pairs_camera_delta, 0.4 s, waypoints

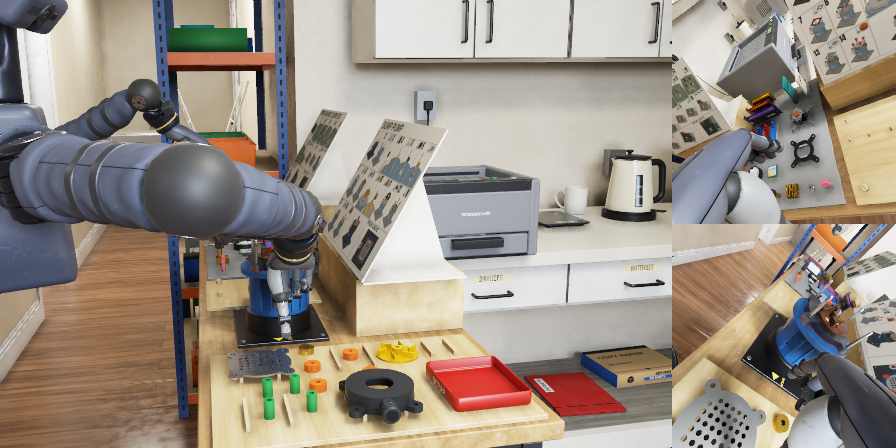R -88 150 1079, 1 97 24, -19 -24 95, 72, tips 15 -12 123, 15 106 123, 6 44 75, -10 41 66, -21 40 59. L -318 -99 1527, 1 98 20, -85 12 -52, 96, tips 15 12 123, 21 -106 124, 4 -106 125, -13 -107 122, -28 -104 102. Base. Camera 446, -1 -98 -20

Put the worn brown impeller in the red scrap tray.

R: position x=-1 y=-28 z=-5 rotation rx=-0.3 ry=+9.4 rz=+1.6 grip=-24 thumb thumb_x=+0 thumb_y=+17 thumb_z=+2 index index_x=+0 index_y=-18 index_z=+2 middle middle_x=+0 middle_y=+0 middle_z=+0 ring ring_x=+0 ring_y=+0 ring_z=-1 little little_x=+0 little_y=+0 little_z=+0 | L: position x=+0 y=+0 z=+0 | base forward=+0 left=+0 turn_left=+0.0
